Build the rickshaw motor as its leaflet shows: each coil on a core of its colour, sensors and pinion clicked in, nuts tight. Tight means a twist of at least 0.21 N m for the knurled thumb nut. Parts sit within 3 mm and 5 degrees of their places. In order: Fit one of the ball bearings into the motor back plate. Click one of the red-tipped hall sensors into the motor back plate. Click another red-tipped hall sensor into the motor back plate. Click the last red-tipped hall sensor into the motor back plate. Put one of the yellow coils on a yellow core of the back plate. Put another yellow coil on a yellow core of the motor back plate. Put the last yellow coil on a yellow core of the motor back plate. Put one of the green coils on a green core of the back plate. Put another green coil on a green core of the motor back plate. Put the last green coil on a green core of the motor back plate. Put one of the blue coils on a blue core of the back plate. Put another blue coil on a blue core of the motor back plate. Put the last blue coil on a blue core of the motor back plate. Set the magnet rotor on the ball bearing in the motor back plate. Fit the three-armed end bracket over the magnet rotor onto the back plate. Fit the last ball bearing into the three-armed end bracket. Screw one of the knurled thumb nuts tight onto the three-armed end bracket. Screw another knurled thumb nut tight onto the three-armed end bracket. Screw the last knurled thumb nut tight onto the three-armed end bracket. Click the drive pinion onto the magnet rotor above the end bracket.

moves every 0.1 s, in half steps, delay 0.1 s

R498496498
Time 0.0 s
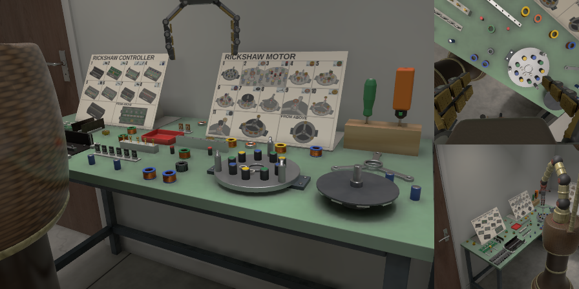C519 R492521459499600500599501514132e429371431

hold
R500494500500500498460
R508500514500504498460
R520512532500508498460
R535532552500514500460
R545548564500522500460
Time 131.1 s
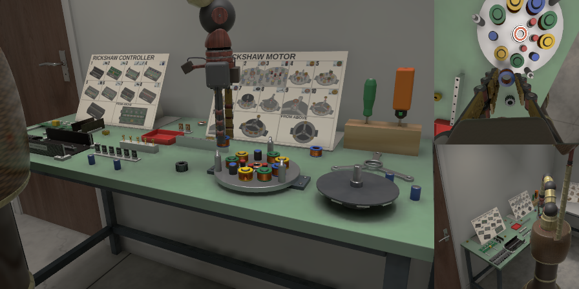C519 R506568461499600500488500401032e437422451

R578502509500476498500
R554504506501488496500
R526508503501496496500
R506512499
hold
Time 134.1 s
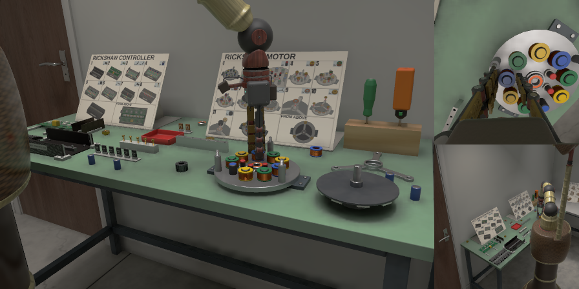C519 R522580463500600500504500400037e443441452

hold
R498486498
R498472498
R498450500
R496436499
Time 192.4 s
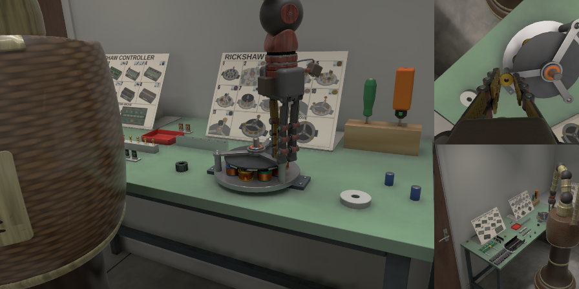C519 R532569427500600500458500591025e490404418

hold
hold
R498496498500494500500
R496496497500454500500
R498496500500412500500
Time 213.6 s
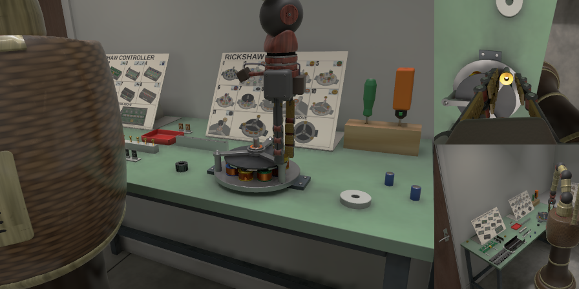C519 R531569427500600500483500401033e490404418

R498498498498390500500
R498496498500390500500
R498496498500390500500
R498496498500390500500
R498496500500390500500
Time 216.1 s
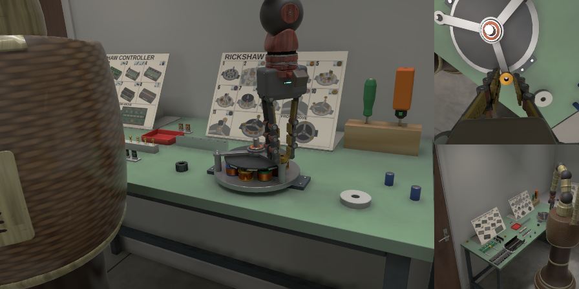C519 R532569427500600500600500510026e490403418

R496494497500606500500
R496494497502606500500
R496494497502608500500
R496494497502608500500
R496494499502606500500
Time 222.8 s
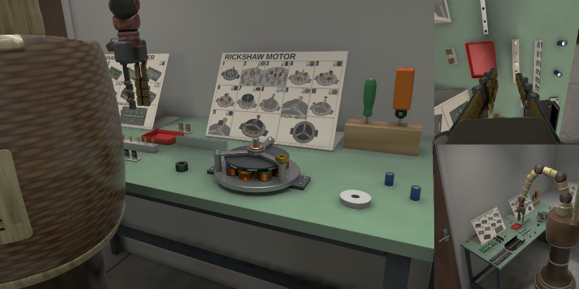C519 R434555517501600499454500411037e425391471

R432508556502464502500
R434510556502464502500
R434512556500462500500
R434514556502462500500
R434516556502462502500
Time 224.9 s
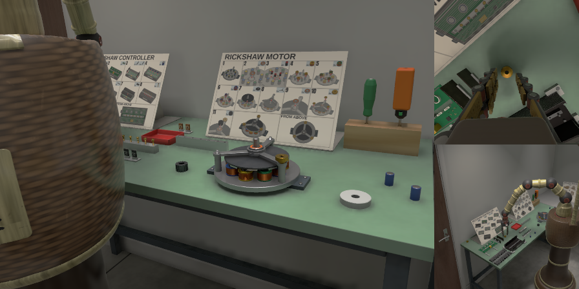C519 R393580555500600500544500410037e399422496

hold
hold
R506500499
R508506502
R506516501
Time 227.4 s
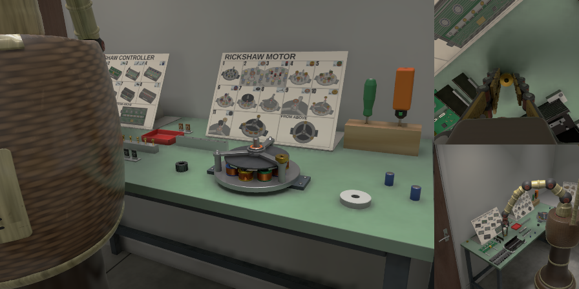C519 R395583555501600500547500412026e399426497

R558428464500464502500
R572438457498462500500
R579452452498462498500
R583460451498462498500
R584466447498462500500
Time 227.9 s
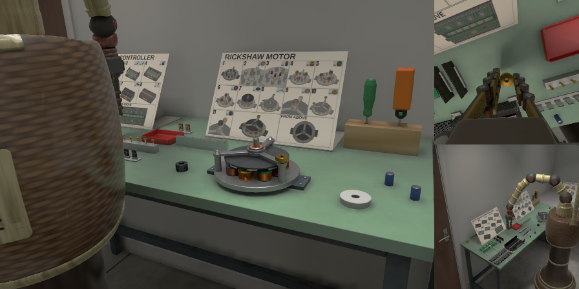C519 R414566543500600501576501435026e412406487

R584470445498462500500
R586472443498462498500
R586474445498462498500
R584476445498462498500
R586478445498462498500
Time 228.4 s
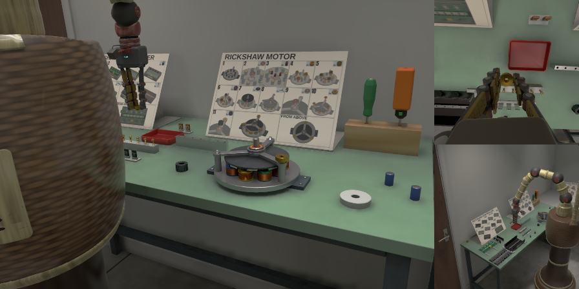C519 R436559528499600500594501466026e426397478

R586478445498462498500
R584480443498462498500
R586480443498462498500
R586482443498462498500
R584482445498462498500
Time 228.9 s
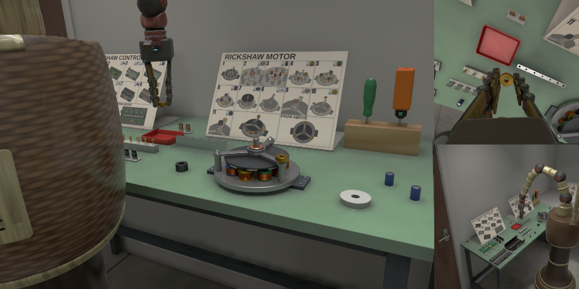C519 R457554515499600500600501498026e437392470

R584482443498462498500
R584482443500462498500
R584484443498462498500
R586488443498462498500
R586488445498462498500
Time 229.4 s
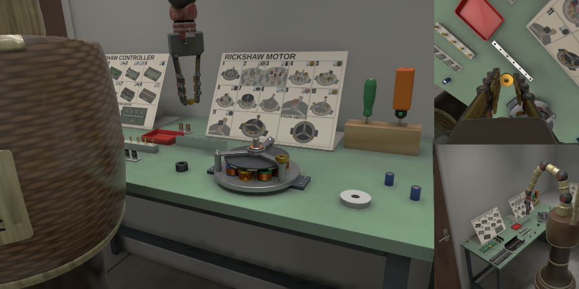C519 R480551500499600500594500533026e450389460

R586490443498462498500
R586490443498462498500
R586494443498462498500
R588498444498462498500
R588504446498462498500
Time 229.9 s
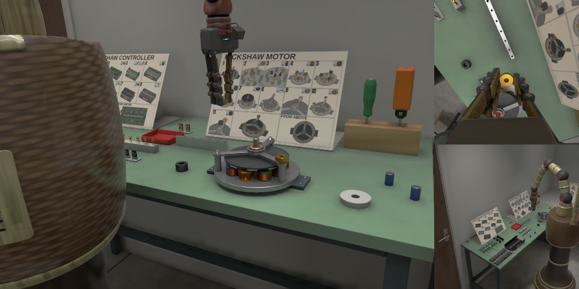C519 R504549485499600500577500564026e463389450

R586510445500462498500
R584522447500462498500
R579532450498462498500
R567548458498464498500
R551560467498466498500
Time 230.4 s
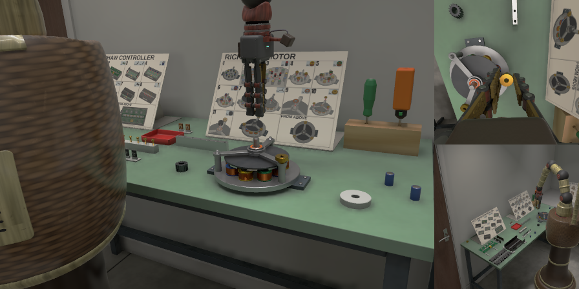C519 R528558470499600500546500589026e480399441

R526556481500478498500
R507538493
R500516498
R496504497
R498498500500500498500
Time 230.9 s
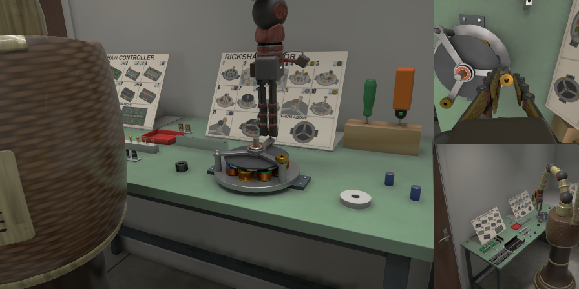C519 R531567467500600500538500593026e485406442

hold
R500496498
hold
hold
R496496497
R494494497
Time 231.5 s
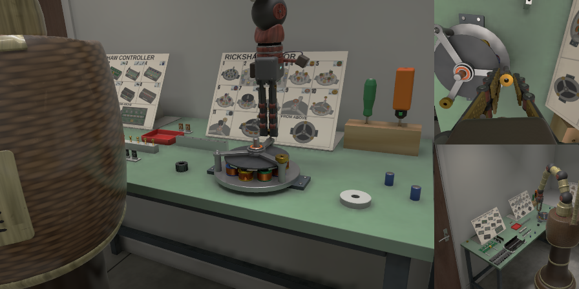C519 R531567467500600500538500593026e485406442

hold
hold
hold
hold
R498500498
R498502500
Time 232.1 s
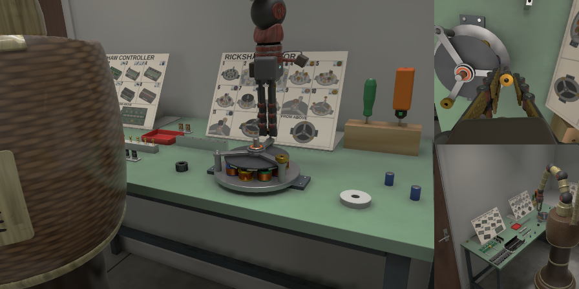C519 R531567467500600500538500593026e485406442

R498504500
R498504498
R496506497
R498504498500508500500
R498502498500544500500
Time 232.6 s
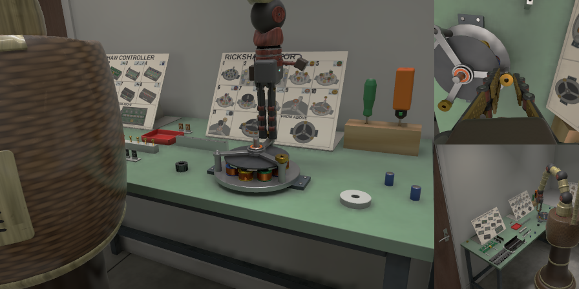C519 R531569468500600500538500592026e486407442

R498502498500584500500
R499502496502602500500
R499502496502606500500
R497502495500608500500
R497500495500608500500
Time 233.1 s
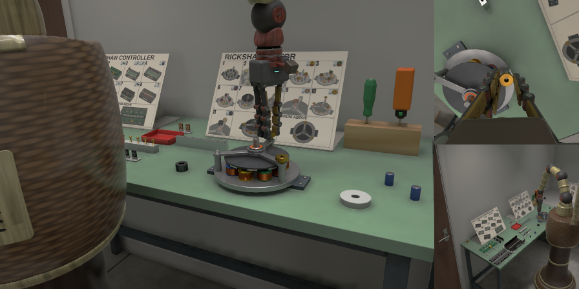C519 R531569468500600500589500546026e486408442

R497500495502606500500
R497500495502606500500
R494500497500608500500
R494500497500608500500
R494500497502606500500
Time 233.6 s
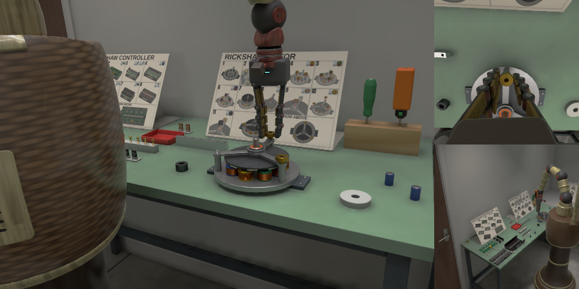C519 R531569468500600500581500441026e486408442

R494500497502606500500
R494500497502608502500
R494500497502608502500
R494500499502606500500
R494500499502606500500
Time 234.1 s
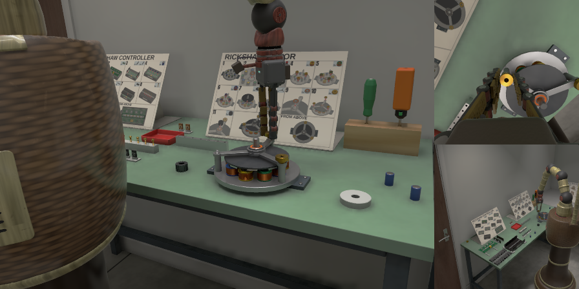C519 R531569467500600500505500400026e486408442

R494500499502608500500
R494500499502608502500
R496500499502606502500
R496500499502606500500
R496500501502608500500
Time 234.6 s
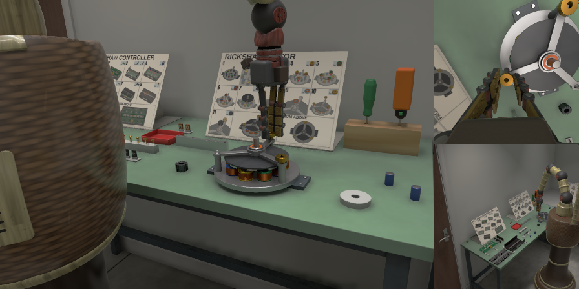C519 R531569467500600500414500449026e486408442

R496500501502608500500
R496500501502606500500
R498500500502606500500
R498498500502608500500
R498498500502600500500
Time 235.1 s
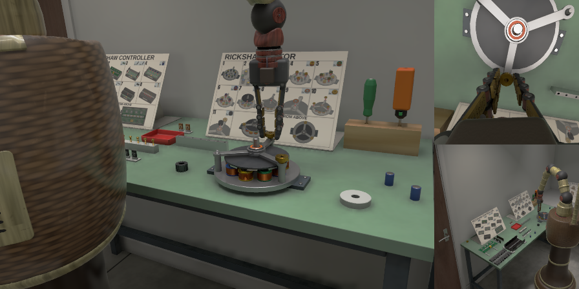C519 R531569467500600500407500536026e486408442

R498498500500562500500
R498498500500524500500
hold
hold
R498498500502500500510
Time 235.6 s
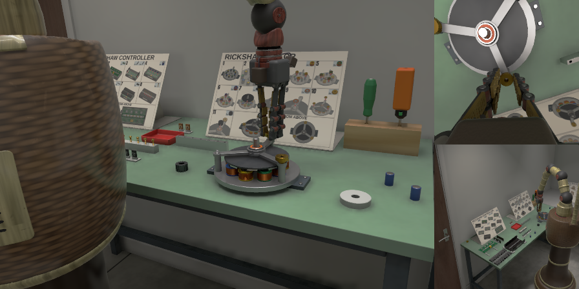C519 R531569467500600500434500575026e486408442

R498498500502500500507
hold
hold
hold
hold
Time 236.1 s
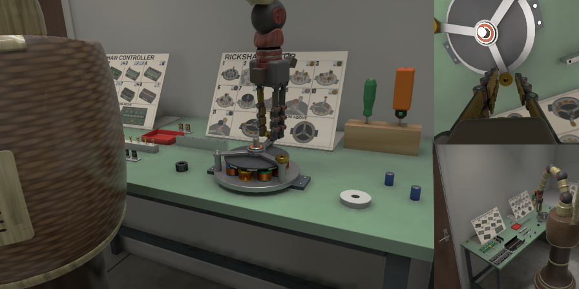C519 R531569468500600500434500575036e486408442

R499496496500492500500
R498498498500454500500
R498498498500412498500
R498496498500394498500
R498496498498390500500
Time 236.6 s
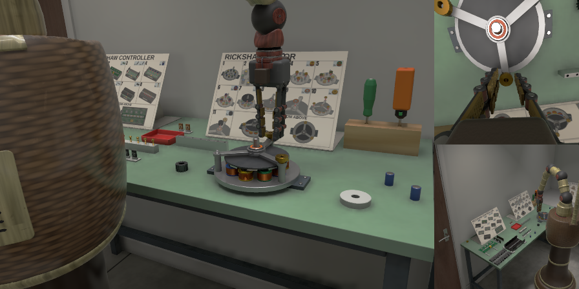C519 R531570467500600500413500549033e486408442

R498496498498388500500
R498496498500388500500
R498496498500390500500
R498496498500390500500
R498496498500390500500
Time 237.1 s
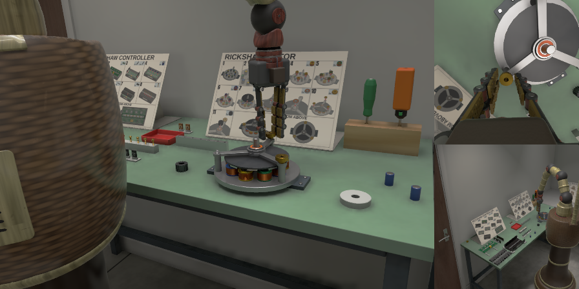C519 R531569467500600500414500449033e486408442

R498496498500390500500
R498496498498390500500
R498498498498390500500
R498498500500390500500
R498496498500388500500
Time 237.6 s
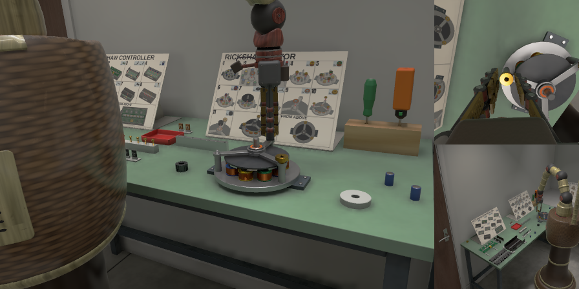C519 R531570467500600500510500401033e486408442

R498496498500388500500
R498496498500390500500
R498496498500390500500
R498496498498390500500
R498498498498390498500
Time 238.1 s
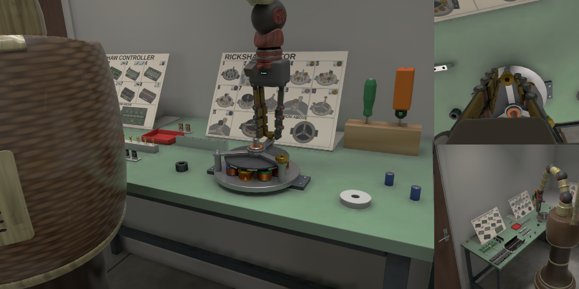C519 R531569467500600500591500459033e486408442

R498498498500390500500
R498496498500388500500
R498496498500388500500
R496496497500390500500
R498496500500390500500
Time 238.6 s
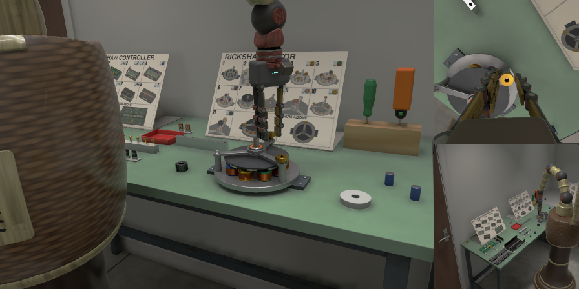C519 R531570467500600500587500549033e486408442

R498496500500390500500
R498496498500398500485
R498496498500438498500
R498496498500490498500
R498498498500548500500
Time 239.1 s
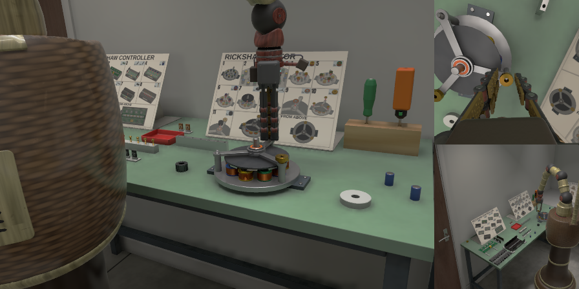C519 R531569468500600500517500599033e486408442

R498498498500590500500
R498496498502606500500
R498496498502608500500
R496496497500610500500
R496496497500610500500
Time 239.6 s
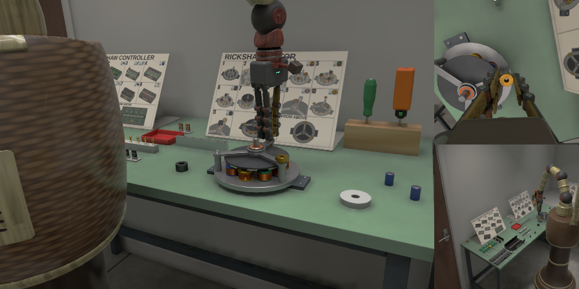C519 R531570468500600500580500561026e486408442

R496496497502610500500
R496496497502610500500
R496496497500610500500
R496496497500610500500
R494496497502610500500
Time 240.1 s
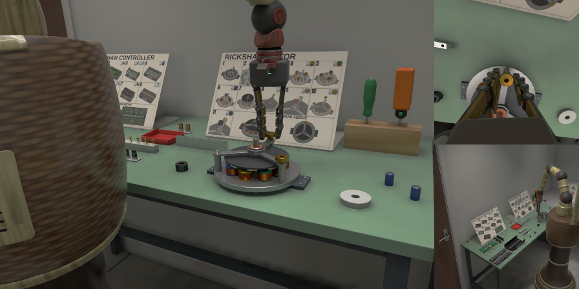C519 R531570468500600500588500453026e486408442

R494496497502610500500
R494496497502610500500
R494496497502610500500
R494496499502610500500
R494496499502610502500
